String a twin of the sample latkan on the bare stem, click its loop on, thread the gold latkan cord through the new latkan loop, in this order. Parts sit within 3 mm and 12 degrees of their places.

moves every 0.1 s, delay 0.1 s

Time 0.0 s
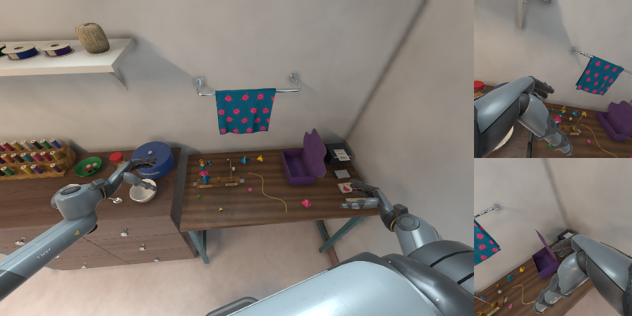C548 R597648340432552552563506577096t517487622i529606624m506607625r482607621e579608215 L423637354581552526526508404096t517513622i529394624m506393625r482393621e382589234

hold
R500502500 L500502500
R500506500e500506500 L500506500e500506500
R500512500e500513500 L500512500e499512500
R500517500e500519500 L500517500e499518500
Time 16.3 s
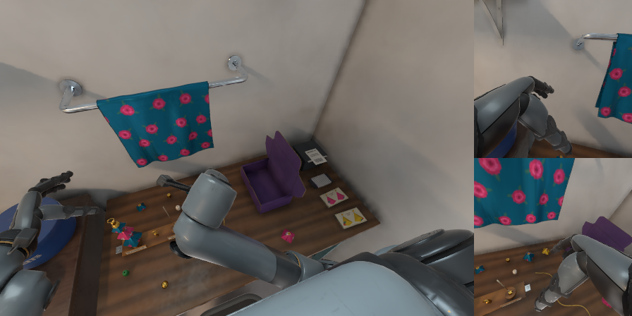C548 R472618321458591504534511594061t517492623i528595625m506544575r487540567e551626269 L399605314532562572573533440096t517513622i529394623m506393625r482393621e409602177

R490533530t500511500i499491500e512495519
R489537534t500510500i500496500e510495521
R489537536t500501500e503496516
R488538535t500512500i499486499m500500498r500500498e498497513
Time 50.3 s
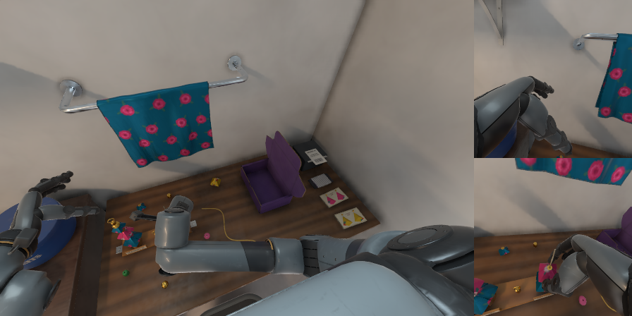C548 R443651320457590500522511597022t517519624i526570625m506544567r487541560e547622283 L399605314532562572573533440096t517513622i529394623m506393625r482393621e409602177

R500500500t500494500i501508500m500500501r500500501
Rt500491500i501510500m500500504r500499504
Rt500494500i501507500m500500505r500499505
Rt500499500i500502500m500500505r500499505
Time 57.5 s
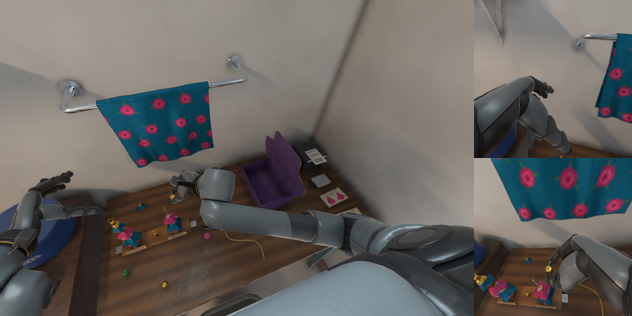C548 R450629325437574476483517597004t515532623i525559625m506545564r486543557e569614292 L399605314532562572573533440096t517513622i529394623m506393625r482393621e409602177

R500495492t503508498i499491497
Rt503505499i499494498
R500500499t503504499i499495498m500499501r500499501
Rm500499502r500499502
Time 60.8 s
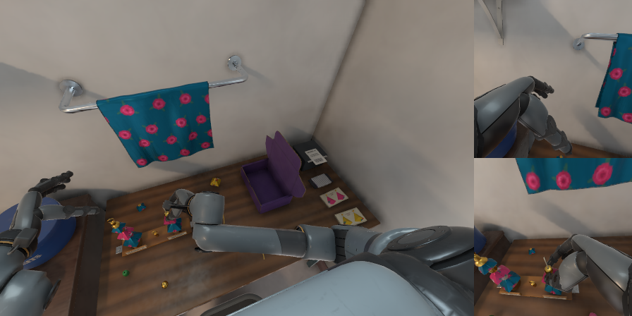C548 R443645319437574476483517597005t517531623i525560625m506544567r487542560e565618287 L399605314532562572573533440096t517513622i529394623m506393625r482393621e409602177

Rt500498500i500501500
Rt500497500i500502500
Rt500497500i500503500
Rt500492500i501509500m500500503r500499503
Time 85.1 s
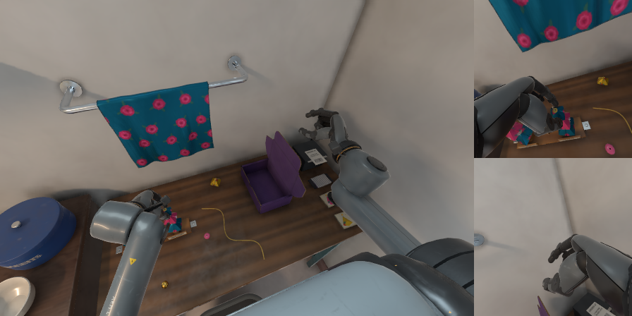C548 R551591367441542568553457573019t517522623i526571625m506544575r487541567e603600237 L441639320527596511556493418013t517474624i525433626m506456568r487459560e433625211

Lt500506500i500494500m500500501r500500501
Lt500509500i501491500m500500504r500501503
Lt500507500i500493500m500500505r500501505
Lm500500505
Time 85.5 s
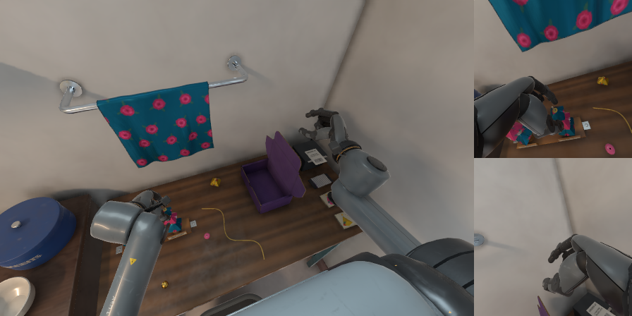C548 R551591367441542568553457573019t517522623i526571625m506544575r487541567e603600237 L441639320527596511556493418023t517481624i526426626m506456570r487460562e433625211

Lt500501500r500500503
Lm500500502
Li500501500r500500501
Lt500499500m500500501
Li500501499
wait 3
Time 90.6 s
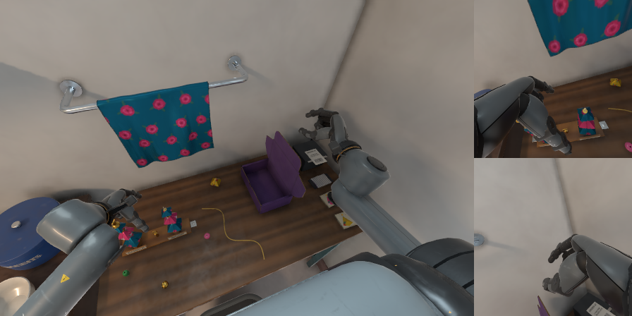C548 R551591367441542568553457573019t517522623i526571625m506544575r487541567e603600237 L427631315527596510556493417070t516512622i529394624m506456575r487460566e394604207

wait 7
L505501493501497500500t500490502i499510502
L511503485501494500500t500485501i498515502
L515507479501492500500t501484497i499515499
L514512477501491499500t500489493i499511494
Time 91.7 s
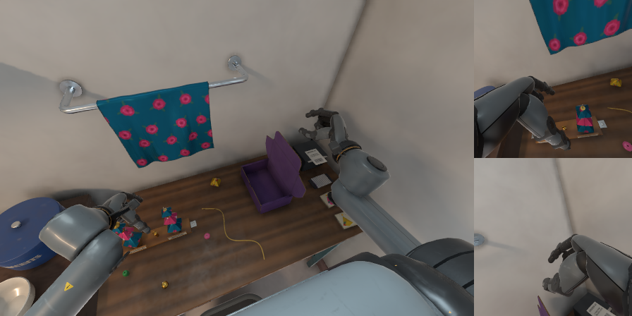C548 R551591367441542568553457573019t517522623i526571625m506544575r487541567e603600237 L430631312527595512560494420058t516504624i528403625m506456575r487460566e396606204

L512516476501492499500t500489487i499510488e512502475
L509518477501492499500t500488487i499511486e511499474
L506520478501492498500t500489491i499510490
L505522478501492498500t500492497i499506497
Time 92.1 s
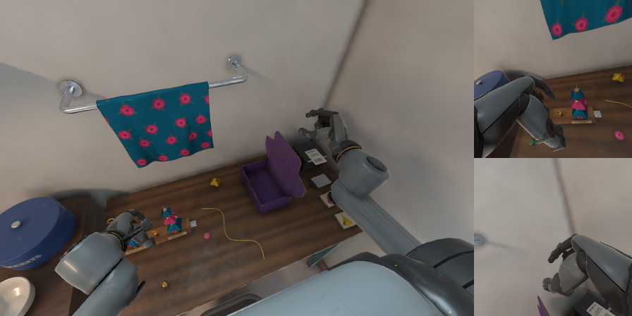C548 R551591367441542568553457573019t517522623i526571625m506544575r487541567e603600237 L434637302526595518569494428033t517487612i527420614m506456575r487460566e401607194

L504522478502493498500t500498498i500502498m500500499
L504522479502493498500t500498499i500503499m500500501
L503523479501493498500t500500499m500500501
L502523480501493498500t501497499i500505499m500500499r500500499
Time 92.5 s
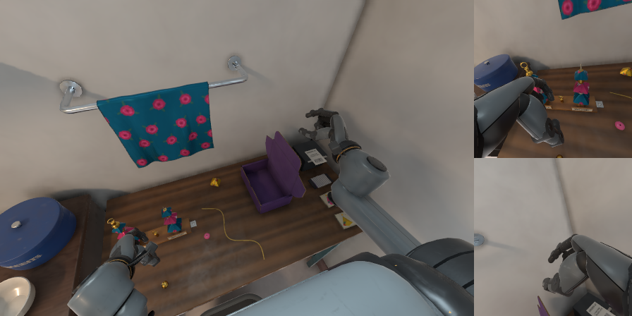C548 R551591367441542568553457573019t517522623i526571625m506544575r487541567e603600237 L436647293527593523577493437023t517481608i526426609m506456575r487460566e408605182

L501524480501494498500t500499500i500502500m500500499r500500501e510491480
L501524480501494498500e510491482
L501524480501493498500t500498500i500503499m500500499r500500499e512492482
L502523480501493498500t500501500i500501500m500500501r500499500
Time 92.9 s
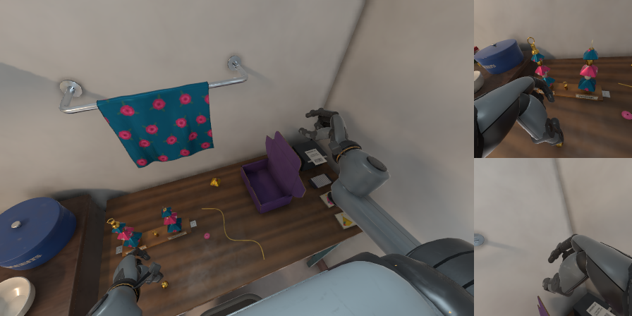C548 R551591367441542568553457573019t517522623i526571625m506544575r487541567e603600237 L437657284527592527583492444019t517479607i526429609m506456574r487460567e413601173

L502523480501494498500t500498500i500503500m500500499r500500499
L501523481501494498500t500500501i500498501m500500501r500500501
L500520484501494499500
L500515487501495499500
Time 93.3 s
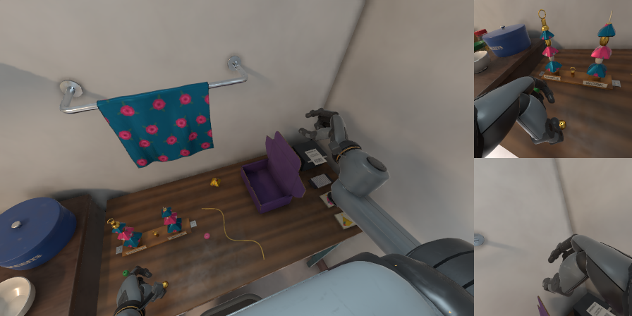C548 R551591367441542568553457573019t517522623i526571625m506544575r487541567e603600237 L438667276528591531587490452017t517478608i526431609m506456574r487460566e419599167

L500508493
L500503498t500500499
L500501500
L500500500
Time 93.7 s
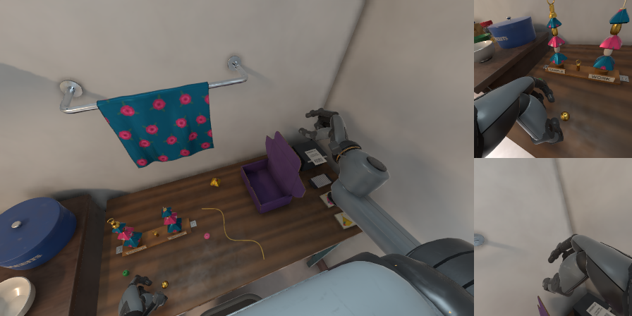C548 R551591367441542568553457573019t517522623i526571625m506544575r487541567e603600237 L438671273527590533589490456018t517478608i526429609m506456575r487460567e422598164

hold
hold
L504505505
L508511510e502514511
L508515511
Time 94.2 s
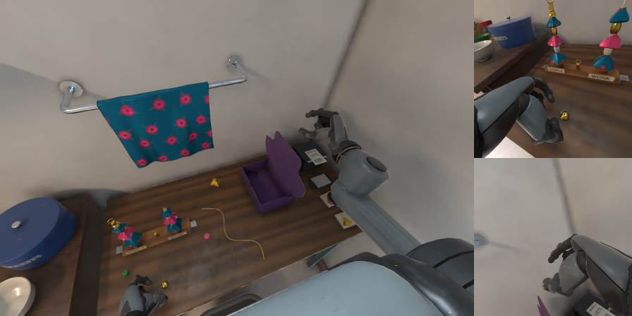C548 R551591367441542569553457573019t517522623i526571625m506544575r487541567e603600237 L438672274527590533589489456018t518478607i526429609m506456575r487460567e423599165

L506516509
L504514505
L502509502
L500504500
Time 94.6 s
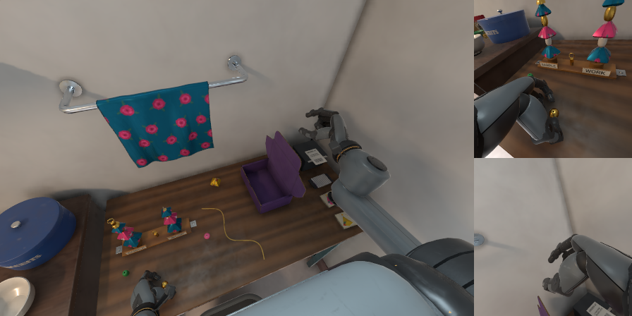C548 R551591367441542568553457573019t517522623i526571625m506544575r487541567e603600237 L441679277527590533589489456018t518478607i526429609m506456575r487460567e424604169

L500503499
hold
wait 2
L501501498t500496500i500504501
hold
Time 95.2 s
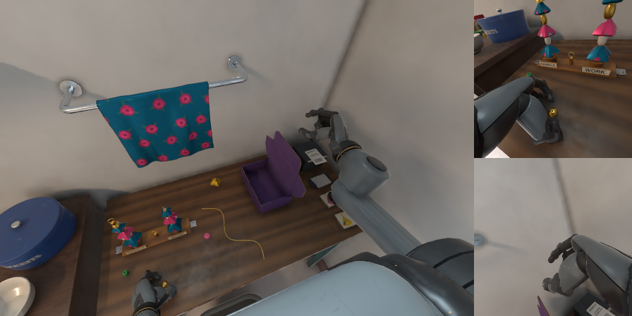C548 R551591367441542568553457573019t517522623i526571625m506544575r487541567e603600237 L441679278527590534589490456018t518478607i526430608m506456575r487460567e425605170

L501500498t500496500
L501500498t500497500i500504500
Li500505500
L500500499t500498500
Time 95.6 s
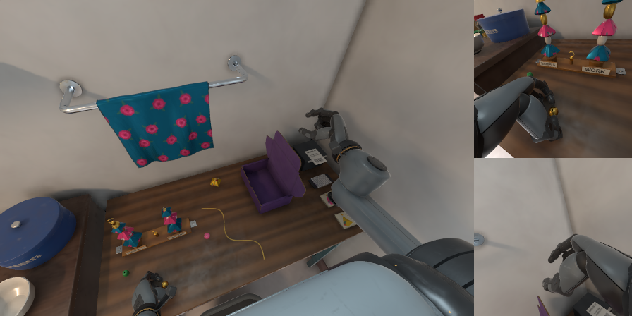C548 R551591367441542568553457573019t517522623i526571625m506544575r487541567e603600237 L442679277527590533589490456012t518473607i526434609m506456575r487460567e425604169

Lt500498500i500505500
L500500500t500497500i500505500
Li500505500
Lt500501500i500501500
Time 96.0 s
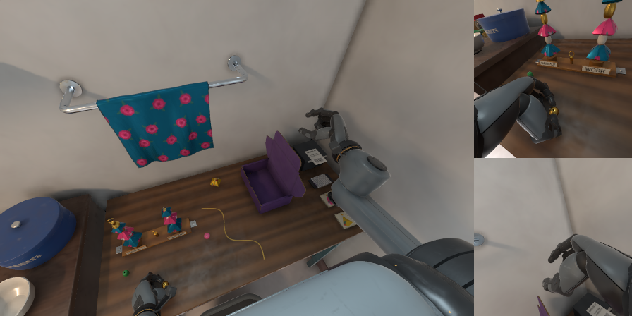C548 R551591367441542568553457573019t517522623i526571625m506544575r487541567e603600237 L442679277527590533589489456006t518471608i525440609m506456575r487460567e425604169

Lt500498499i500502498m500500498r500500498
Li500502497m500500497r500500497
L500499500t501495498i500504498
L500493500m500500497r500500497
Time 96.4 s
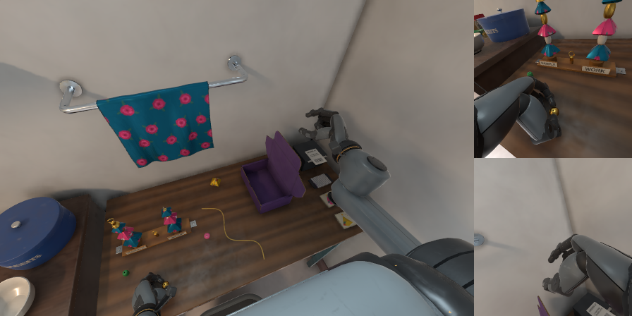C548 R551591367441542568553457573019t517522623i526571625m506544575r487541567e603600237 L442679277527590533589489456006t517471608i525440608m506456573r487460565e425604169

L499485502m500500497r500500497
L499479509500499500500m500500497
L499476516500498500500m500500497r500500497e498506508
L498472523500497500500e499511514
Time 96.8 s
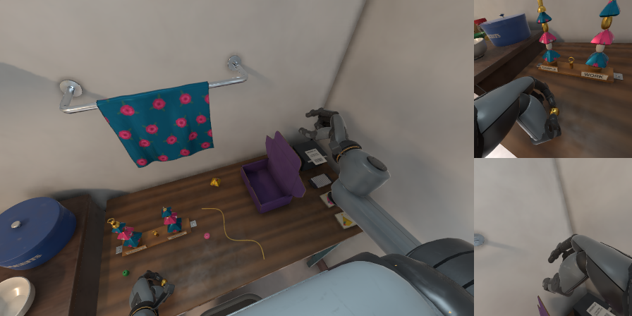C548 R551591367441542569553457573019t517522623i526571625m506544575r487541567e603600237 L441673278527590533590489457006t517471607i525440609m506456570r487460562e425604169

L498469527500497500500m500500497r500499498e502516518
L498467528500496500500e504519522
L498467528500496500500
L497467528500496500500m500499499r500499499
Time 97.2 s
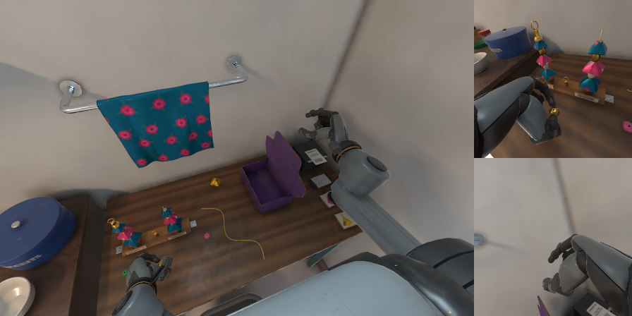C548 R551591367441542568553457573019t517522623i526571625m506544575r487541567e603600237 L441660289525590535592489461006t517471607i525440609m506456566r487459559e425610176

L497467529500496500500
L498467528500496500500
L498467528500497500500e505517540
L498468528499497500500e504515543
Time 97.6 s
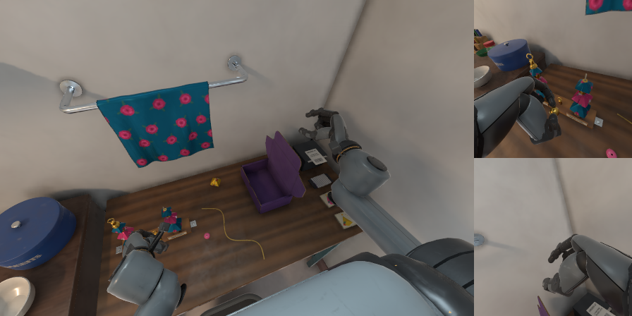C548 R551591367441542569553457573019t517522623i526571625m506544575r487541567e603600237 L439648300524590536593489466006t517471607i525440609m506455565r487458558e429619190

L498469527500496500500e506513544
L498476521500497501500
L499483514500498501500
L499491507
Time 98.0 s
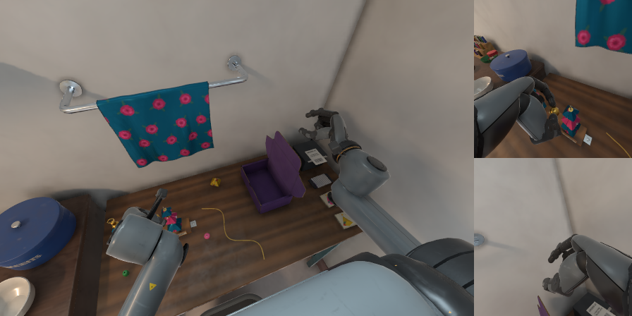C548 R551591367441542568553457573019t517522623i526571625m506544575r487541567e603600237 L438633312521590537595489471006t517471607i525440609m506455565r487458558e431624207

L500497502
hold
hold
hold
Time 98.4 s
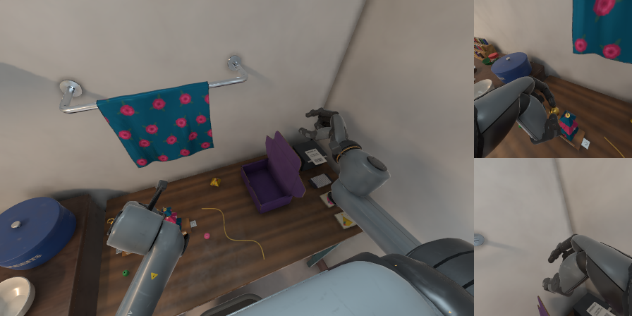C548 R551591367441542569553457573019t517522623i526571625m506544575r487541567e603600237 L438631314521590537595489472006t517471607i525440609m506455565r487458558e432625211

L503500506
L507501512
L508502513
L507502511
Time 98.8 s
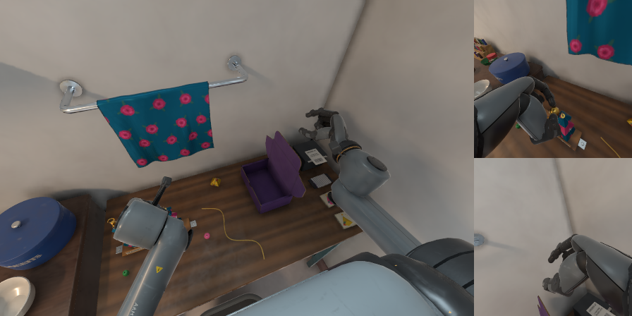C548 R551591367441542569553457573019t517522623i526571625m506544575r487541567e603600237 L440631317521590537595490472006t517471607i525440609m506455565r487458558e432625213

L504504507
L501506502
L500507500
L500507499
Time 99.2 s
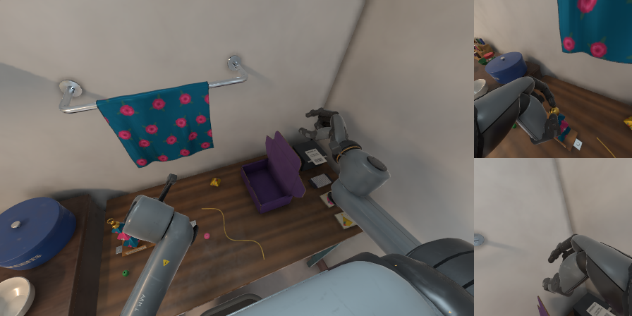C548 R551591367441542568553457573019t517522623i526571625m506544575r487541567e603600237 L442633320521590537595489472006t517471607i525440609m506455565r487458558e433626216

L500507500
L500507500
L500507500
L499507500
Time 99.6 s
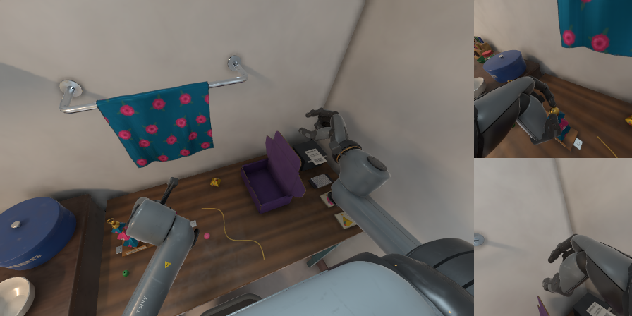C548 R551591367441542568553457573019t517522623i526571625m506544575r487541567e603600237 L442636320521590537595489472006t517471607i525440609m506455565r487458558e433626214

hold
L500501499
hold
L500500500
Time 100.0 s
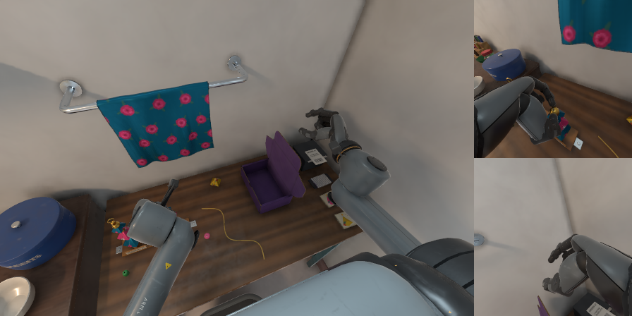C548 R551591367441542568553457573019t517522623i526571625m506544575r487541567e603600237 L442638320521590537595489472006t517471607i525440609m506455565r487458558e433625214

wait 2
Lt501498499i500504498
Lt500499500i500501500
Lt500501500i500499500
Lt500502500i500498500
Lt500503500i500497500
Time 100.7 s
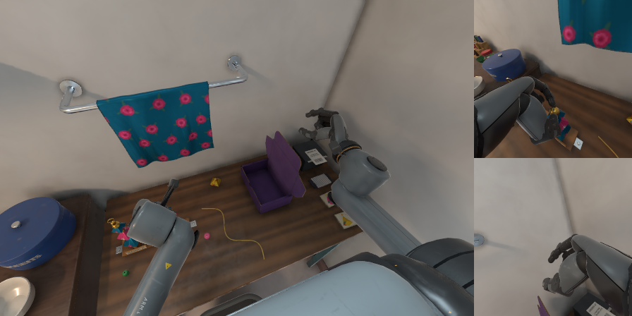C548 R551591367441542568553457573019t517522623i526571625m506544575r487541567e603600237 L442638320521590537595490472007t517471607i525440609m506455565r487458558e433625214

Lt500506501i501493500m500501503r500501503
Lt500506500i501491500m500500505r500501505
Lt500504500m500501507r500501506
Lt500501500m500500506r500501505
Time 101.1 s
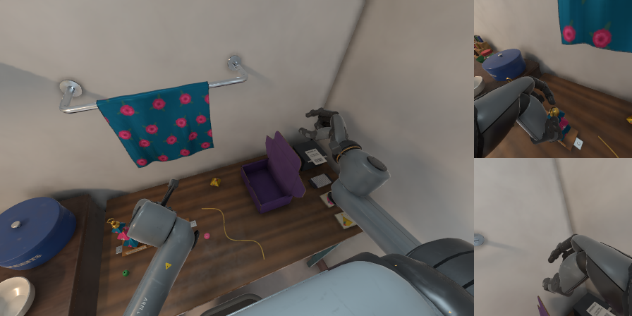C548 R551591367441542568553457573019t517522623i526571625m506544575r487541567e603600237 L442638320521590537595489472015t517476608i526433609m506456568r487459561e433625214

Li500499500
Lm500500502r500500502
hold
Lm500500501
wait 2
L496496493
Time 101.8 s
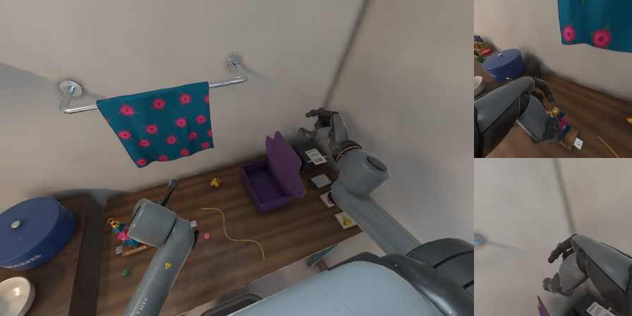C548 R551591367441542568553457573019t516522623i526571625m506544575r487541567e603600237 L442638320521590537595489472018t517478608i526430609m506456574r487460566e433625214

L492492485e493497487
L489488481
L489486481
L491485484
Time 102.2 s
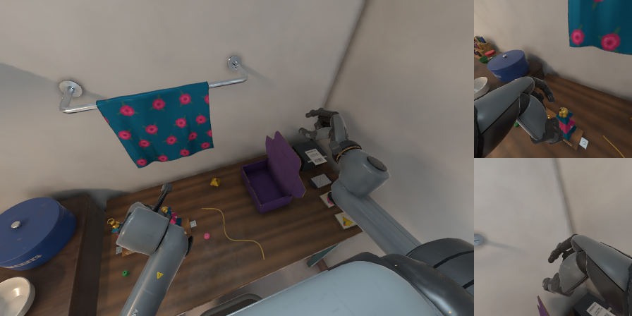C548 R551591367441542568553457573019t517522623i526571625m506544575r487541567e603600237 L439635314521590538595490472018t517478608i526430609m506456575r487460566e431625209

L493486489
L496491495
hold
hold
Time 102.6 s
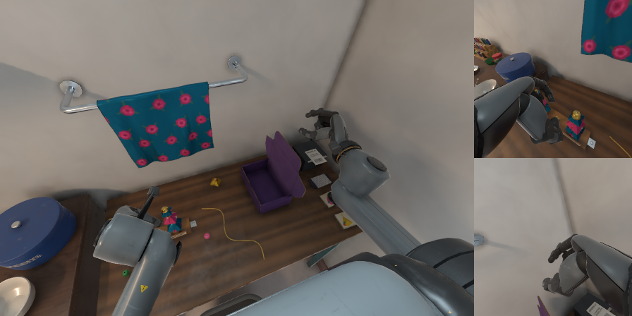C548 R551591367441542568553457573019t517522623i526571625m506544575r487541567e603600237 L436630309521590538595490472018t517478608i526430609m506456575r487460566e430624206

hold
Lt500501501i500499502
Lt500505508i501492510
Lt499518514i501479515
Lt500525514i502472512
Lt500529506i502478505
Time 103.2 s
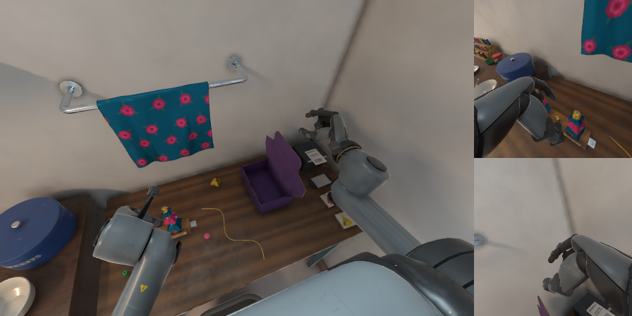C548 R551591367441542568553457573019t517522623i526571625m506544575r487541567e603600237 L436629309521590537595490472036t517488619i527414623m506456575r487460566e430624206

Lt501519501
Li500494499
Lt500504499
hold
hold
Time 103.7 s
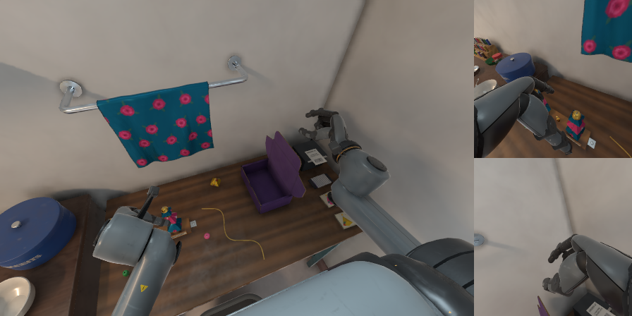C548 R551591367441542568553457573019t517522623i526571625m506544575r487541567e603600237 L436629309521590537595490472070t517512622i529395624m506456575r487460566e430624206

L499507496503495499500t500495501i499509501
L498514493505490499500t500489502i499511501
L498518491506488499500t500486502i499512501
L498519491507487499500t500486501i499512500e507496479
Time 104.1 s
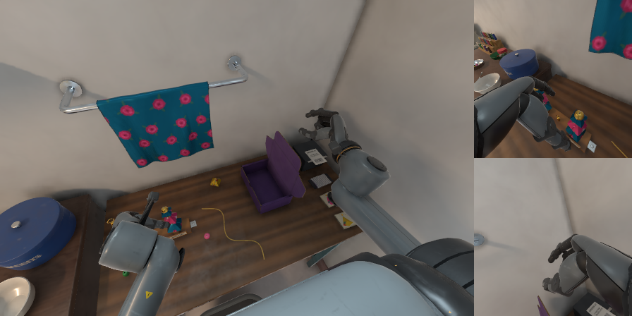C548 R551591367441542568553457573019t517522623i526571625m506544575r487541567e603600237 L435633308518588543598490481059t517506623i528405625m506456575r487460566e432623202

L497519492508486499500t500489500i499512500e507495481
L497520492507486499500t500490500i499511500
L497520492507487499500t500489500i499511500
L497519492507487499500t500489500i499512500
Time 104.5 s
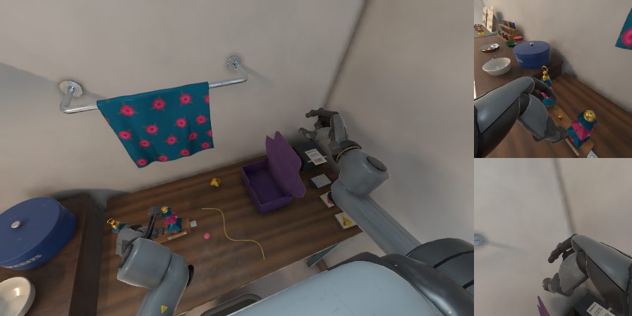C548 R551591367441542568553457573019t517522623i526571625m506544575r487541567e603600237 L433642305509583556599489500038t517492624i527418625m506456575r487460566e436622193

L497519491507487499500t500491500i499512500
L498519492507487499500t500493500i500506500
L498519492507487499500t500493500i500505500
L497519492507486499500t500501499i500504499e508499495
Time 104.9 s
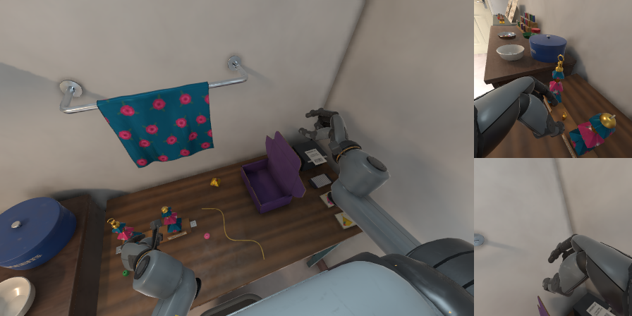C548 R551591367441542568553457573019t517522623i526571625m506544575r487541567e603600237 L432650302499576565597486518021t517481624i526430625m506456575r487460566e441620188

L497520493507486499500t500497499i499508498m500500498r500500498
L497520494507487499500t500496500i500501500m500500501r500500501
L497520498506490499500t500496500i500501500m500501500r500500501
L497519502504492500500t500494499i500503499m500500498r500500498
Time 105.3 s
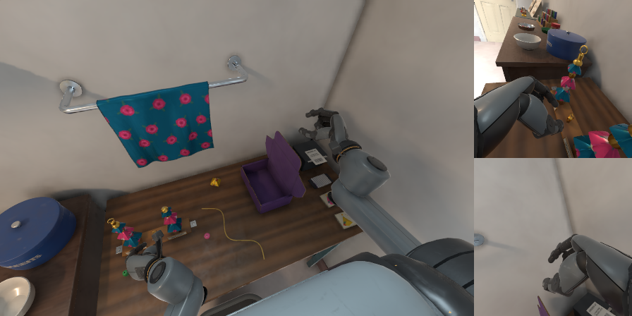C548 R551591367441542568553457573019t517522623i526571625m506544575r487541567e603600237 L430657299487570571592482534015t517478623i525436624m506456574r487460565e445620187

L497517508502495500500t499500500i500499500m500500501r500500501
L496516511501498500500t499499500i500497501m500500501r500500501
L496514512
L497511510
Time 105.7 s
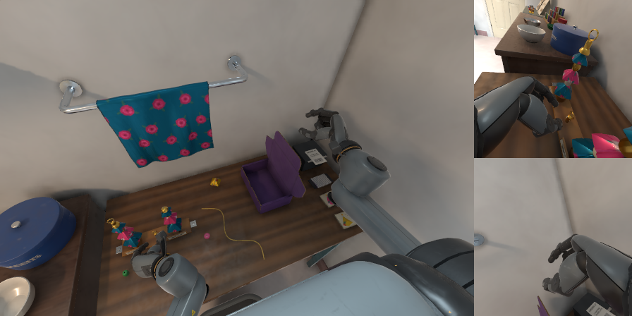C548 R551591367441542568553457573019t517522623i526571625m506544575r487541567e603600237 L428665303482566572589481540013t517475623i525434625m506456575r487460567e447621191

L499506506
hold
hold
hold
hold
